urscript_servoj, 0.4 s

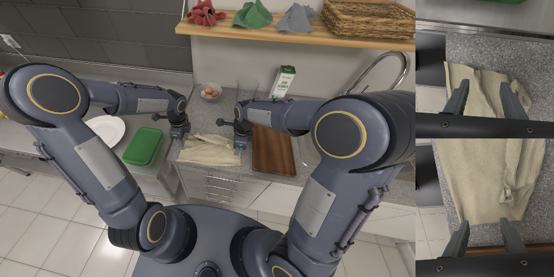R joints -45 37 -23 101 -6 53 117, 424 -40 73, 0 0 -100, 100 3 0, 44. L joints 3 22 10 110 -29 55 -64, 419 210 71, 0 0 -100, 100 3 0, 44. Torso joints 542. Base. Head 11 54. Camera 44 15 636, 58 12 -81, 20 -98 0
servoj([-0.7775, 0.6445, -0.3989, 1.7666, -0.0990, 0.9227, 2.0425]) # right
rq_move(153) # right
servoj([0.0575, 0.3838, 0.1782, 1.9119, -0.5138, 0.9613, -1.1106]) # left
rq_move(153) # left
set_torso([0.542])
set_base([0.000, 0.000, 0.0000])
set_head([0.1986, 0.9366])

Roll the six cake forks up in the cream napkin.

servoj([-0.7478, 0.7242, -0.3895, 1.6086, -0.0722, 0.9983, 2.0378]) # right
servoj([0.0413, 0.5110, 0.1844, 1.6939, -0.5140, 1.0453, -1.1566]) # left
rq_move(152) # left
set_base([0.000, 0.000, 0.0002])
